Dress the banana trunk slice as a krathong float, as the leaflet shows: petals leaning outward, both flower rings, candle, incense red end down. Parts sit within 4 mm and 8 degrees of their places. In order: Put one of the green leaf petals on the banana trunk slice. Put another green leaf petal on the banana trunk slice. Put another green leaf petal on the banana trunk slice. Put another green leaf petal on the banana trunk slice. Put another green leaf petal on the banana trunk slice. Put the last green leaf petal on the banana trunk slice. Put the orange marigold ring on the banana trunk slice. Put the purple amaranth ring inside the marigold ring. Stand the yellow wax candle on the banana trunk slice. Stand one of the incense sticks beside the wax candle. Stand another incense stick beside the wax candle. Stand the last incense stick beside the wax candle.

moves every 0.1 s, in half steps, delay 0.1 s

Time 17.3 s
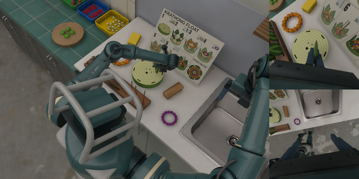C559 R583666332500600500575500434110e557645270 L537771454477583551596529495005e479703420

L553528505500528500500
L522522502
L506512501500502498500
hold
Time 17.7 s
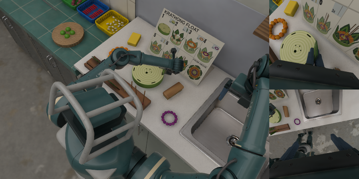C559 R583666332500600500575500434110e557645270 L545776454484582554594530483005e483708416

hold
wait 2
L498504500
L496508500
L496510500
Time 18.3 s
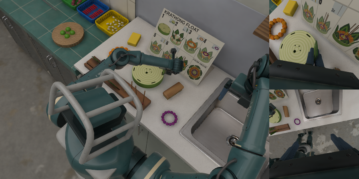C559 R583666332499600500575500434110e557645270 L545776454484583554594529483005e482708417

L498510500
L498512500
L500512500
L500512500
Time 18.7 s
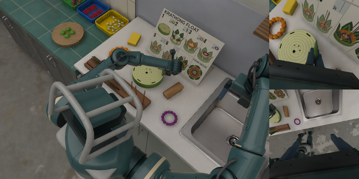C559 R583666332499600500575500434110e557645270 L544779455484583554594529483005e482709417

L500510500
L500512498498500500500
L500512498
L500512498
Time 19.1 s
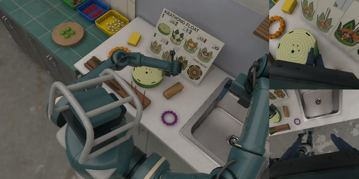C559 R583666332500600500575500434110e557645270 L544781455484583554594529483005e483711416

L500510498
L500510498
L500512498
L500512498
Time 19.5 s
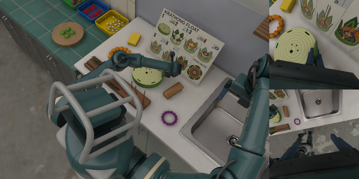C559 R583666332500600500575500434110e557645270 L544783455484583554594529483005e483712416

L500512498
hold
hold
hold
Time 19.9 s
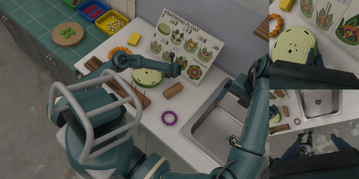C559 R583666332499600500575500434110e557645270 L544784455484582554594529483005e483713416

L500500500500500500500
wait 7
L500500500500500500514
hold
hold
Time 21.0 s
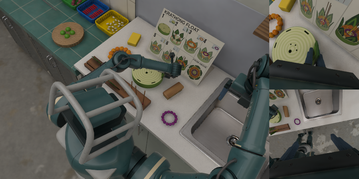C559 R583666332499600500575500434110e557645270 L544785455484582554594529483019e483713416

hold
L500496498
L503488492
L506474481
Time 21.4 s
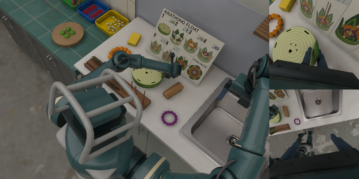C559 R583666332500600500575500434110e557645270 L544783454484582554594529483019e483712416

L509454469
L510438459
L508430455
L496428458498500500511
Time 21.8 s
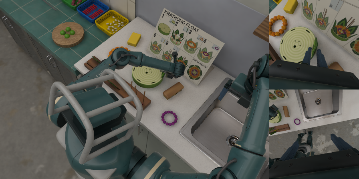C559 R583666332499600500575500434110e557645270 L546771446484582555594529483019e483704416

L453438476
L411452499500498500500
L389474517498494498500
L380492526494490497500
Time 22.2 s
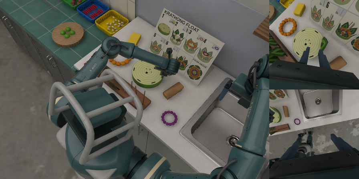C559 R583666332499600500575500434110e557645270 L531760444485583554595528484030e468693425

L378502530487482491500
L381508532483474486500
L381510532480466480500
L381512532480460476500
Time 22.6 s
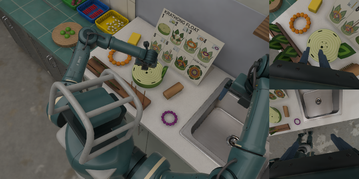C559 R583666332499600500575500434110e557645270 L504761450486590541599516499030e440692435

L384510529481458472500
L386510529481456470500e348520491
L388510531483456468500
L389510533487454465500
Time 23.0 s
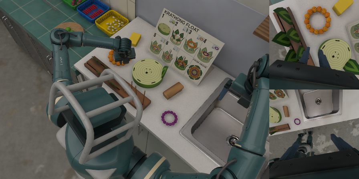C559 R583666332499600500575500434110e557646270 L479763457498597525595495530030e407697433

L389510535491456465500
L387510535493458467500
L389510537497462470500
L393510537499468474500
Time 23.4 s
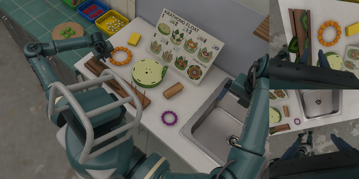C559 R583666332499600500575500434110e557646270 L455766464516596522577474559030e379708419

L403512534500474480500
L419512530501482486500
L448512521501490494500
L473510511500496498500
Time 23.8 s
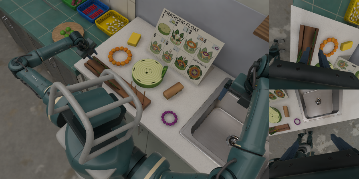C559 R583665332499600500575500434110e557646270 L437768470524594525564465569030e368713407

L490506505
hold
L500500500
hold
L500504502
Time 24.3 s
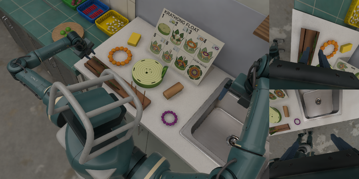C559 R583666332500600500575500434110e557646270 L436769471524594525563466569030e368713406

L505518506
L507534511
L510546515
L512552515500500502500
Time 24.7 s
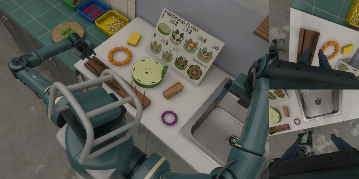C559 R583666332500600500575500434110e557646270 L437776473524594525564466569030e370712409

L513554515
L511550513
L509536509
L507522505
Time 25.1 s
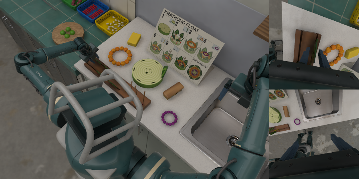C559 R583666332500600500575500434110e557646270 L440786476523594525564466569030e374711414

hold
L500502500
L500500500500500500470
hold
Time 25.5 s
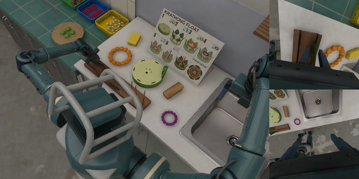C559 R583666332500600500575500434110e557646270 L440787477523594525564466569025e375711415

hold
hold
hold
hold
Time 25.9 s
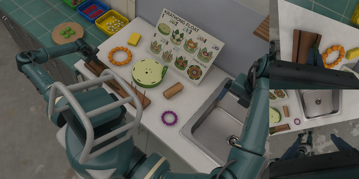C559 R583666332499600500575500434110e557646270 L440787477523594525564466569005e375711415

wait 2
L498488498
L498472498
L498450498
L502436498
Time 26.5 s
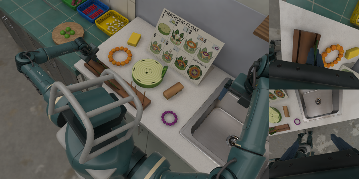C559 R583666332499600500575500434110e557646270 L440783476523594525564466569005e374711413

L519442492500506500500
L543456486500516500500
L578476478498534502500
L610494469498550502500e557478551
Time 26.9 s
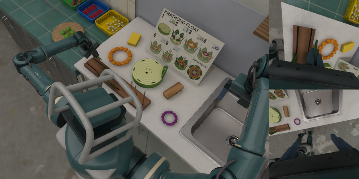C559 R583666332500600500575500434110e557646270 L446771474525594523570466563005e376710416

L625502466498566502500e576472559
L627504465498576502500e592468561
L627504467498576502500e600476557
L624504470500572502500e607486550
